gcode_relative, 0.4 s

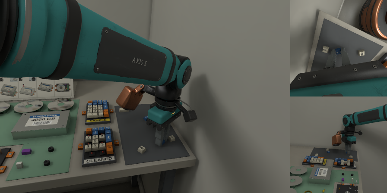R 656 13 14, 0 0 -100, -100 5 0, 17. Camera 255 -191 379, 74 51 -45, 60 -80 7

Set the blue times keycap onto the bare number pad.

G91 G1 X-19.2 Y27.0 Z34.3 A-0.2 B-0.1 C10.1 S0.0
